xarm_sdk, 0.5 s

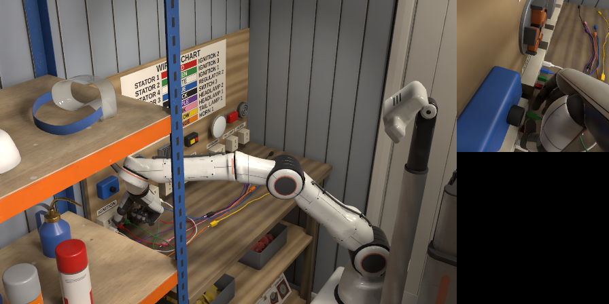R 764 290 51, 43 26 -86, -2 -96 -29, 10, tips 25 43 154, 25 88 157, 9 61 104, -14 58 90, -31 56 82. Base. Camera -291 1284 1011, 50 -74 -45, -83 -56 1
arm.set_servo_cartesian([763.9, 290.2, 50.7, -161.3, -24.1, -9.0])
arm.set_gripper_position(62)
arm.move_thumb(24.9, 43.1, 153.8)
arm.move_index(25.0, 87.8, 156.7)
arm.move_middle(9.2, 61.0, 103.6)
arm.move_ring(-14.0, 58.2, 90.3)
arm.move_little(-30.8, 55.8, 81.9)
base.move(0.0, 0.0, 0.0)

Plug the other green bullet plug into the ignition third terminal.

arm.set_servo_cartesian([743.0, 280.9, 64.3, -161.7, -23.6, -7.9])
arm.set_gripper_position(0)
arm.move_thumb(25.0, 53.4, 150.9)
arm.move_index(26.0, 78.0, 152.9)
arm.move_middle(8.5, 61.2, 100.7)
arm.move_ring(-13.9, 57.9, 90.1)
arm.move_little(-30.3, 55.7, 81.0)
